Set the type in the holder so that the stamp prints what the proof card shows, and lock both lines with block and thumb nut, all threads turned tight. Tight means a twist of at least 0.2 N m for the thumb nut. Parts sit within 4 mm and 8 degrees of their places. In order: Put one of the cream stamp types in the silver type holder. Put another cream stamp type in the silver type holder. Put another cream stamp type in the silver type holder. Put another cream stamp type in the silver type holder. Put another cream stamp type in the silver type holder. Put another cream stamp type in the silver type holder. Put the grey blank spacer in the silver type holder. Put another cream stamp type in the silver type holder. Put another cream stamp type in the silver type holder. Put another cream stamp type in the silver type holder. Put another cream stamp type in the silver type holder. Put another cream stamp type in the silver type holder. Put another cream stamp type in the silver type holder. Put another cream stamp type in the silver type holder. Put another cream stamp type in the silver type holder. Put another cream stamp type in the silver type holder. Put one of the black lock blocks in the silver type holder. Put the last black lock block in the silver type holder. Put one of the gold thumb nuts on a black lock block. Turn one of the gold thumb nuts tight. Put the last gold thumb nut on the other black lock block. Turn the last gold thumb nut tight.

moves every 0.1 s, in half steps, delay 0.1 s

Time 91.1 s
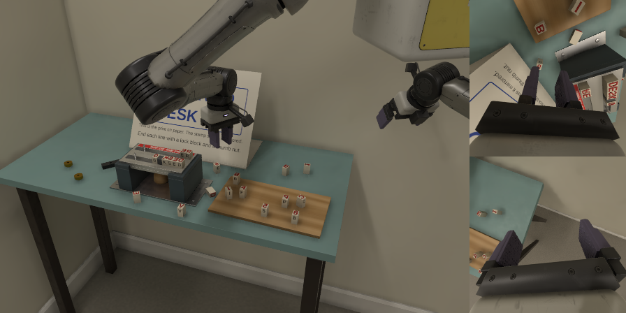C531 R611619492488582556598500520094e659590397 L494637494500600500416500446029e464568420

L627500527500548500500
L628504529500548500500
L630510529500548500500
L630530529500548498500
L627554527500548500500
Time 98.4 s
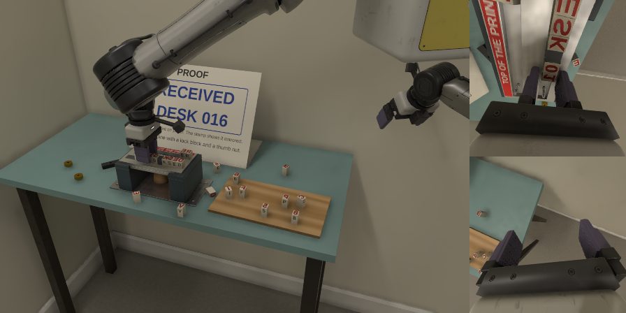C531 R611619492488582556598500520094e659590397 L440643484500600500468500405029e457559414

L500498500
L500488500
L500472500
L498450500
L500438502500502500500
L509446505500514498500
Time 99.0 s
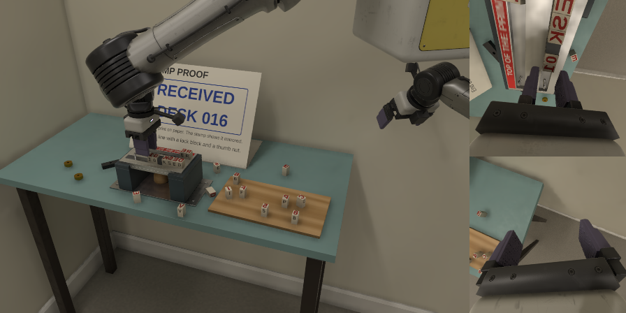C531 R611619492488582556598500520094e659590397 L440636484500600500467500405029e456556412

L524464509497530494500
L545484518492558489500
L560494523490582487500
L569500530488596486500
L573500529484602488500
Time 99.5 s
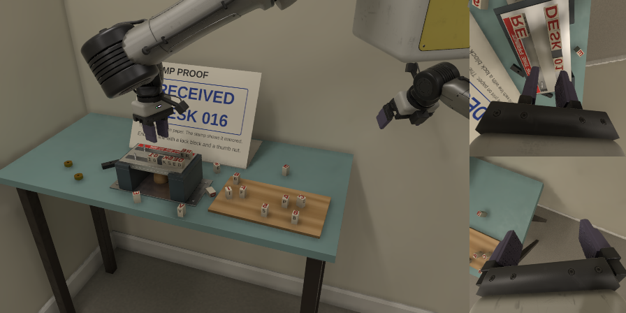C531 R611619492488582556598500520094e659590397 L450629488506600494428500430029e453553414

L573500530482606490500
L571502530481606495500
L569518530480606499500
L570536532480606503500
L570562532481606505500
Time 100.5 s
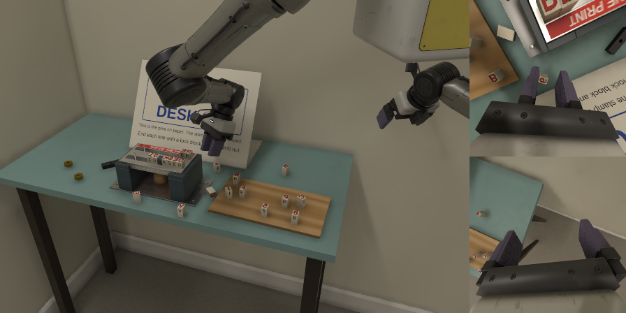C531 R611619492488582556598500520094e659590397 L483652503468592478444500583029e471571445

L503518504
L500506500
hold
hold
L493504497500504500500
L487510494500508500500
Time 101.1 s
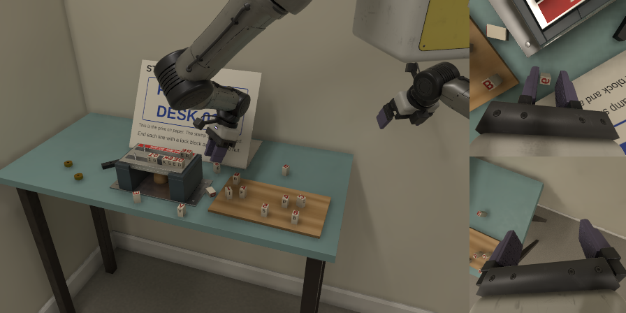C531 R611619492488582556598500520094e659590397 L484656504465591479450500586029e475573447

L489518494
L495524497
L502528500
L500528500
L500522498
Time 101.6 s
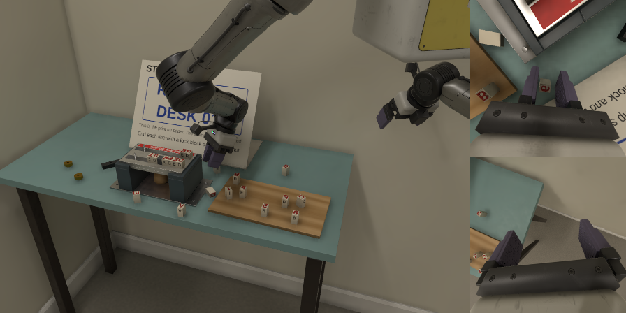C531 R611619492488582556598500520094e659590397 L482660503464591480453500588029e476574447

L500512500500502500485
L500504500
hold
hold
hold
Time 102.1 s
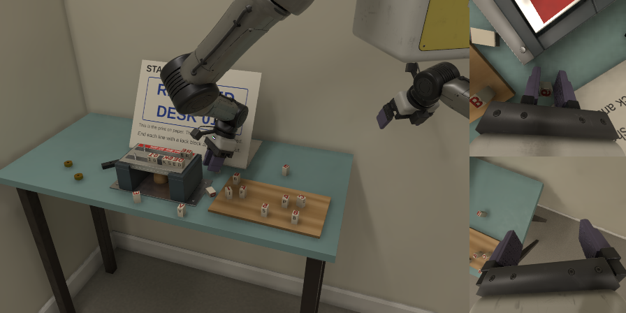C531 R611619492488582556598500520094e659590397 L482663503464591481453500589021e478575448

hold
L500498500
L500486500500500500495
L500468500
L498440500e466470491
L496416499500502500500e454460487
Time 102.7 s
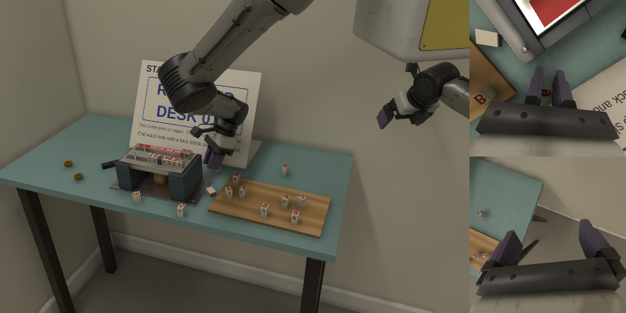C531 R611619492488582556598500520094e659590397 L482660503464591481454500589019e476574447

L477400493500510500500
L453396485500520500500
L417400472500536500500
L391412464498550500500
L374440458498558500500
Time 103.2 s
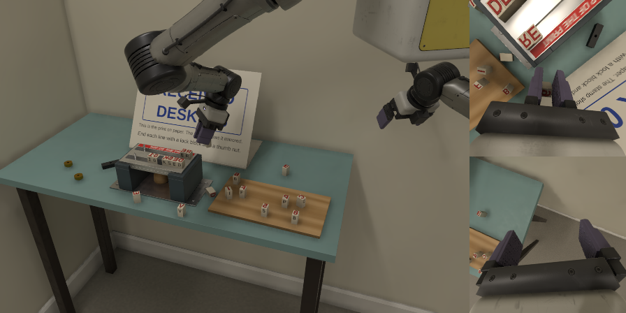C531 R611619492488582556598500520094e659590397 L476639501462591486463499593019e460560439

L374466458500560500500
L376486458500560500500
L383494459500556500500
L406498468500544500500
L436500479500532500500
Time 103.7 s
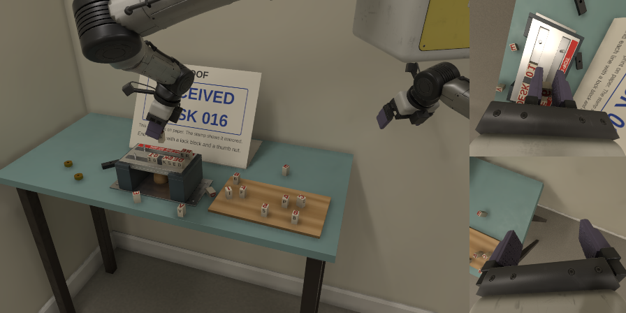C531 R611619492488582556598500520094e659590397 L442628490460591507518500598018e447539421

L470502490500518500500
L489508496
L500526498
L502544500
L502548502
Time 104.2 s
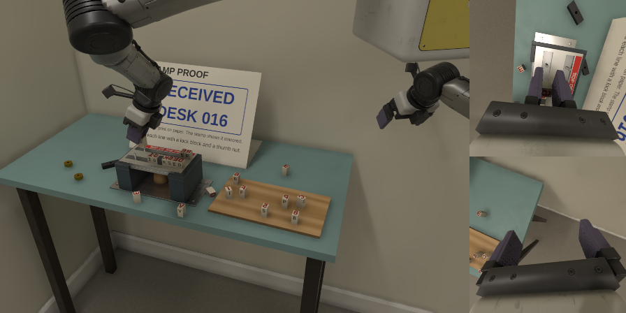C531 R611619492488582556598500520094e659590397 L433630486462591513532500595019e446535418

L500538502
L500522500
hold
hold
hold
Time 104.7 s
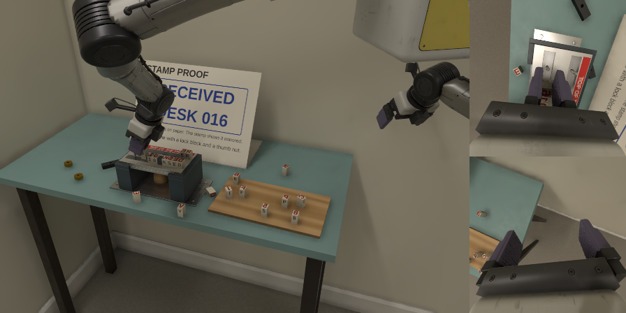C531 R611619492488582556598500520094e659590397 L434638487461591513532500595019e448541420

hold
L502504498
L502508498
L504510497
L504508499
L502508500
L500506500
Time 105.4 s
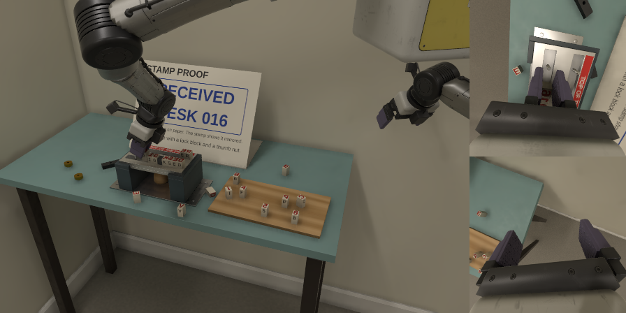C531 R611619492488582556598500520094e659590397 L434640486461591513532500595019e448542420

L500504498
hold
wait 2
L504504497
L506506497
L508508497
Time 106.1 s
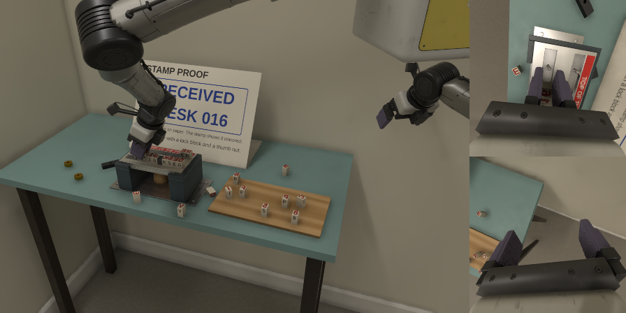C531 R611619492488582556598500520094e659590397 L434640486461591513532500595019e449543420

L506506497500500500510
L504506497500500500508
hold
hold
hold
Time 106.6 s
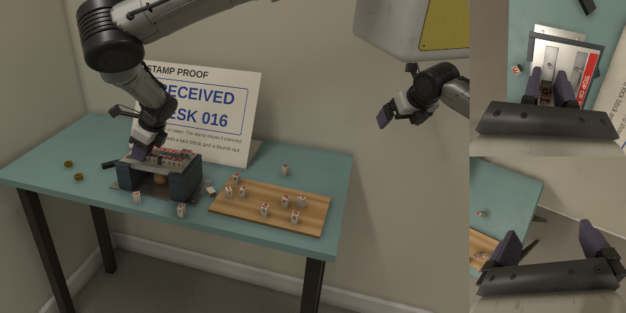C531 R611619492488582556598500520094e659590397 L435642486461591513532500595027e449543420

hold
L500496502
L500484500
L500470500
L498456500
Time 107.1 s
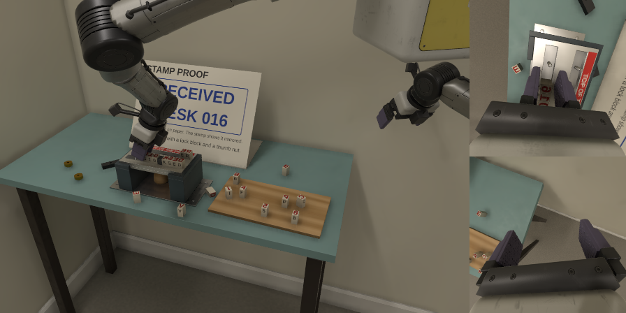C531 R611619492488582556598500520094e659590397 L436641486461591513532500595027e449543420

L504450499500496498500
L527464492499482496500
L554486486499462494500
L593500476499438490500
L621502468500418486500
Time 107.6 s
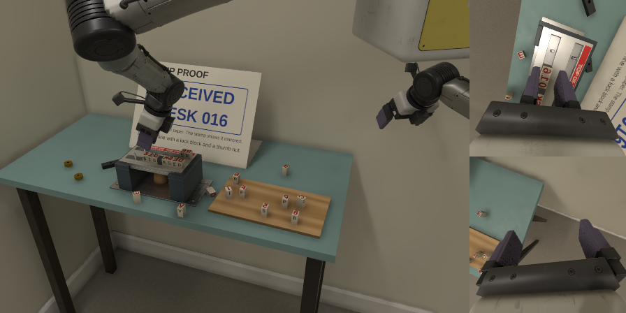C531 R611619492488582556598500520094e659590397 L441632484462592508520500598027e447538418

L636502463502408486500e512532514
L640504463504404485500
L641502467506406485500
L642502465508404487500
L643502467510404488500
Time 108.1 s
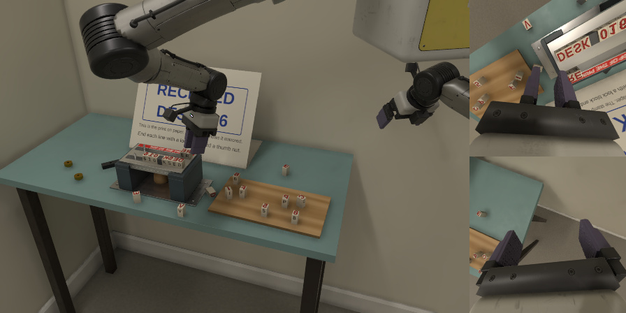C531 R611619492488582556598500520094e659590397 L477632475480597485438499579027e450546420

L643504469511404490500
L643506469513404492500
L641512469515404494500
L639534471516404498500
L638560473514404500500
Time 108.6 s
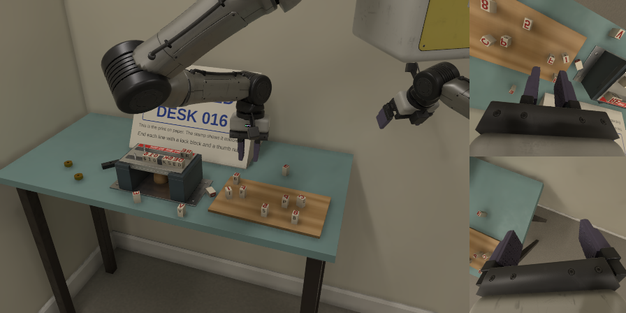C531 R611619492488582556598500520094e659590397 L514634467499599488400499505027e458561417

L633584472514408502500
L621592474513414504500
L594576478511434504500
L561550487507456503500
L525522494504478501500
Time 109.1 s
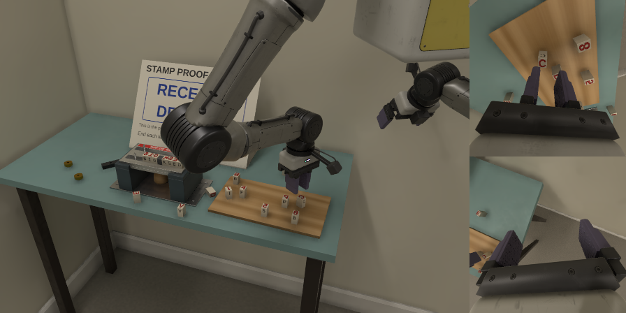C531 R611619492488582556598500520094e659590397 L543653461501600499421500439027e484585407

L506508499
hold
hold
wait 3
L498500502
hold
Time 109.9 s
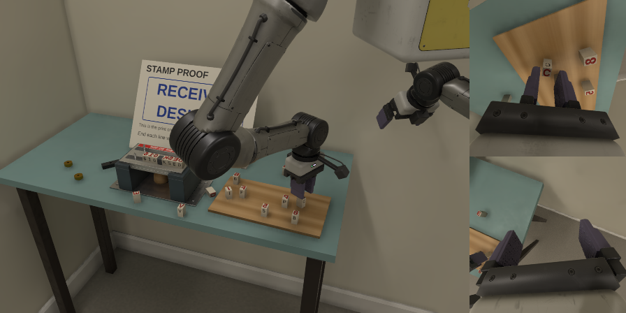C531 R611619492488582556598500520094e659590397 L545655461500600500425500434027e489588405

hold
hold
L500506500
L500514502e501502508
L500526502e505504509
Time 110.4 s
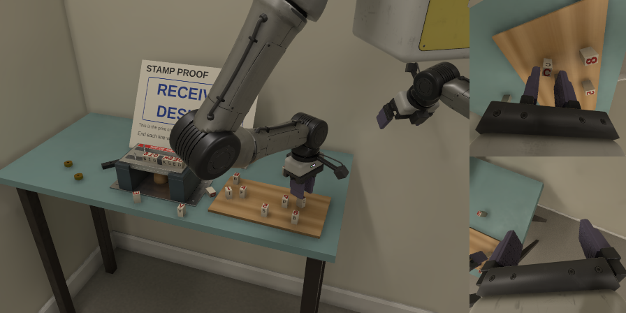C531 R611619492488582556598500520094e659590397 L545656461500600500425500434027e489588405

L500534502e509506505
L502528498e510506502
L502514498500500500484
hold
hold
